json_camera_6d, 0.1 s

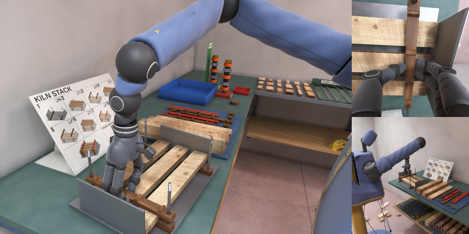R -137 204 653, -7 93 36, -49 28 -82, 22, tips 0 -24 176, 15 21 178, -15 21 178. Base. Camera 1372, 5 -92 -39
{"arm": {"position": [-0.137, 0.204, 0.653], "rotation": [0.869, 0.234, -0.437, -0.491, 0.283, -0.824], "gripper": 0.022, "thumb": [0.000, -0.024, 0.176], "index": [0.015, 0.021, 0.178], "middle": [-0.015, 0.021, 0.178]}, "base": [0.000, 0.000, 0.000]}

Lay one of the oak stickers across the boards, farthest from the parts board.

{"arm": {"position": [-0.137, 0.204, 0.652], "rotation": [0.869, 0.234, -0.437, -0.491, 0.283, -0.824], "gripper": 0.024, "thumb": [0.000, -0.024, 0.176], "index": [0.015, 0.021, 0.178], "middle": [-0.015, 0.022, 0.178]}, "base": [0.000, 0.000, 0.000]}
